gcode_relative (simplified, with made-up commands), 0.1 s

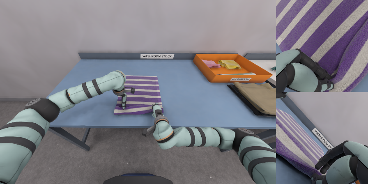R 487 -95 824, 53 -1 -85, 85 -2 53, 10, tips 13 30 103, 17 51 104, 3 53 104. L 511 87 828, -54 1 -84, -84 2 54, 0, tips 14 -30 105, 18 -43 106, 3 -41 105. Base. Head 0 34. Camera 191 0 1295, 69 0 -72, 0 -100 0

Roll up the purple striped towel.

T1 G91 G1 X0.3 Y-0.1 Z-0.7 A0.0 B0.0 C0.0 S0.2
T1 M100 (thumb) 1.2 10.5 -4.6
T1 M100 (index) -0.3 -7.1 -2.7
T1 M100 (middle) 0.0 -3.1 -1.0
